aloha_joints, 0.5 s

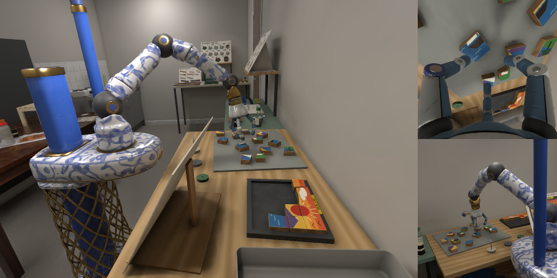R joints -45 46 -33 89 16 41 53, 596 162 91, 22 -15 -96, 72 -64 27, 69, tips 0 -43 147, 36 21 147, -37 21 146. Torso joints 590. Base. Camera 530 -818 448, -10 93 -35, 99 8 -6
[-0.780, 0.808, -0.575, 1.557, 0.274, 0.723, 0.916, 0.48, 0.000, -0.043, 0.147, 0.036, 0.021, 0.147, -0.037, 0.021, 0.146, 0.590, 0.000, 0.000, 0.000]

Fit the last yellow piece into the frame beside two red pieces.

[-0.980, 0.885, -0.541, 1.382, 0.236, 0.989, 1.085, 0.48, 0.000, -0.042, 0.147, 0.037, 0.021, 0.147, -0.037, 0.021, 0.146, 0.589, 0.000, 0.000, 0.000]
